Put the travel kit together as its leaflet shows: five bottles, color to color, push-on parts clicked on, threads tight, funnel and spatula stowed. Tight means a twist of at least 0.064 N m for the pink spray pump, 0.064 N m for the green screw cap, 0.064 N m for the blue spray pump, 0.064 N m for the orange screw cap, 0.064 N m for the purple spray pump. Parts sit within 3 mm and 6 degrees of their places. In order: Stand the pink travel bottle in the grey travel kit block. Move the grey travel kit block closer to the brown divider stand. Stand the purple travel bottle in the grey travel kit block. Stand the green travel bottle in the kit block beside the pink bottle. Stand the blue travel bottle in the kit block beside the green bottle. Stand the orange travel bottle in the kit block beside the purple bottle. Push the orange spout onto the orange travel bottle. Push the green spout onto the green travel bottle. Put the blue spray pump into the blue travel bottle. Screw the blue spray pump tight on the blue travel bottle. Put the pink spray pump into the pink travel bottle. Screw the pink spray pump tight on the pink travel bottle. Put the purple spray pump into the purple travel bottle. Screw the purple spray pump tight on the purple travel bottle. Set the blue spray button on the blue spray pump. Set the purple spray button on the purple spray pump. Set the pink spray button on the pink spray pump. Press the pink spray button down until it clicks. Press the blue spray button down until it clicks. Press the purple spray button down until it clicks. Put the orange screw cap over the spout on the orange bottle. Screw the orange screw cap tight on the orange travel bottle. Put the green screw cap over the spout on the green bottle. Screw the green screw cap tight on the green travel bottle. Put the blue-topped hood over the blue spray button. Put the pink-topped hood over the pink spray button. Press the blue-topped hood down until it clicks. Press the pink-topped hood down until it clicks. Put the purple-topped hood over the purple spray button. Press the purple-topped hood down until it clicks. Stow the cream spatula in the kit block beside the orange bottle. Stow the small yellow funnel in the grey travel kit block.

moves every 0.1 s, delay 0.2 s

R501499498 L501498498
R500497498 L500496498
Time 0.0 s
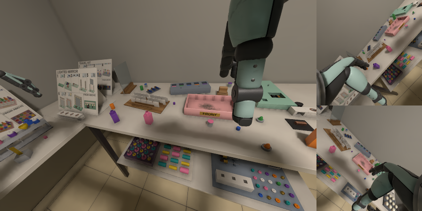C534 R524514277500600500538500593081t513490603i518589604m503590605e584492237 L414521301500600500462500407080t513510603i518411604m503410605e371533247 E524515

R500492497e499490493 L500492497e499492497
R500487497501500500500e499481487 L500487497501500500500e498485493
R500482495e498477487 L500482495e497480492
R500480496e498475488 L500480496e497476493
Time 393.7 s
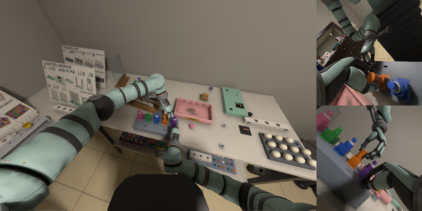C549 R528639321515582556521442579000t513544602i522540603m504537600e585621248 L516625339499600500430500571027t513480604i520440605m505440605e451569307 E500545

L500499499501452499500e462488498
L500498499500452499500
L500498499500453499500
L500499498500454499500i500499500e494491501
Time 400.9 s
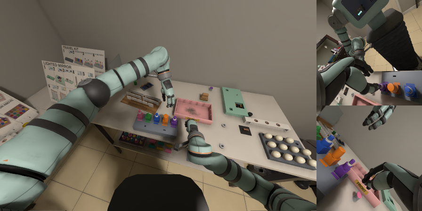C549 R547622320507591542512458590000t513543602i522540603m504536600e602614247 L514592337500600500451499587029t513482604i520440605m505440605e454554310 E500545

R544483497488492500500e551442493 L472484475499482499500
R544483497487491499500 L471493474499482500500
R546484497487492499500 L472498475499482500500
R546484497488492499500 L473499475499481499500
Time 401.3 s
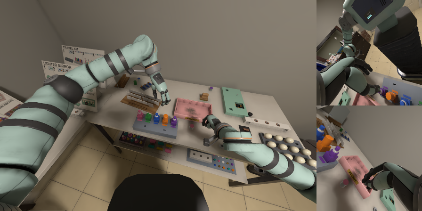C549 R570615318500598522497478597000t513543602i522541603m504536600e631584242 L503582327500600501430499571040t513487604i520434605m505434605e428552309 E500545

R542484497489492499500i501500500 L472499475499481500500
R536485498490493499500 L472500475499481500500
R527488498492495499500 L472500475498481499500
R519492498495497500500 L472500475498481499500
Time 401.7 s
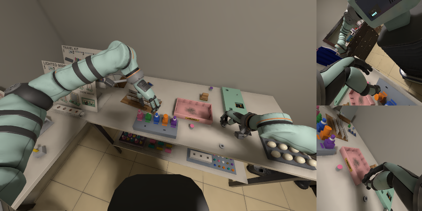C549 R588609317500600505485495599000t513543602i522541603m504536600e640552236 L491581317500600501412500548040t513487604i520434605m505434605e407553301 E500545

R510495499497499500500 L472500475499481500500
L472500475500481500500
L473500478499482500500
R500499498 L473499481499482500500
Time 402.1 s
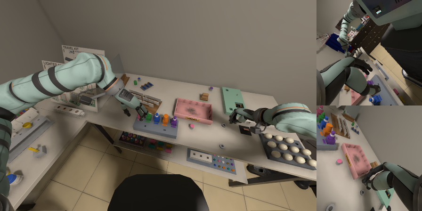C549 R594606317500600500482500598000t513543602i522540603m504536600e640542236 L481582307501600500403501523040t513487604i520434605m505434605e394552291 E500545

L473499484499482500500
L473499488499482500500
L473499492500481501500
L473499495500481501500
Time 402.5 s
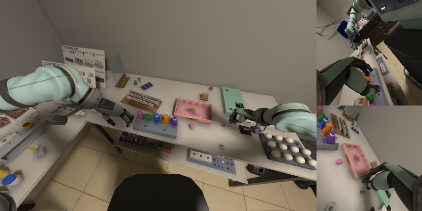C549 R594607317500600500483500598000t513543602i522540603m504536600e640542236 L469582300501600500400501495040t513487604i520434605m505434605e380546274 E500545

L473499498499482500500
L473499501500482500500
L474499504500482500500
L474499507500481500500
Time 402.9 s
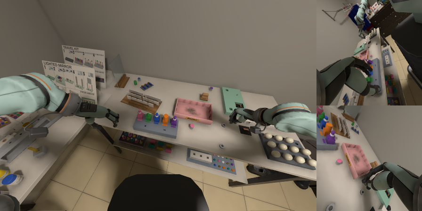C549 R594607317500600500483500598000t513543602i522540603m504536600e640542236 L457582298501600500406501466040t513487604i520434605m505434605e373536255 E500545

L473499509500481500500
L473499511500482501500
L473498511500482501500
L473498511500481500500
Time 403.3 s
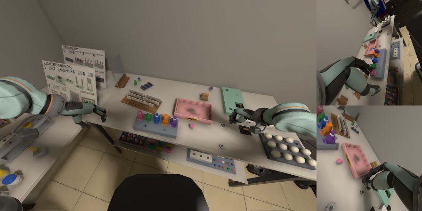C549 R594607317500600500483500599000t513543602i522540603m504536600e640542236 L445582302501600500420500441040t513487604i520434605m505434605e374524241 E500545

L473499511500481500500
L473499511500482500500
L474499511500481500500
L474500511501481501500
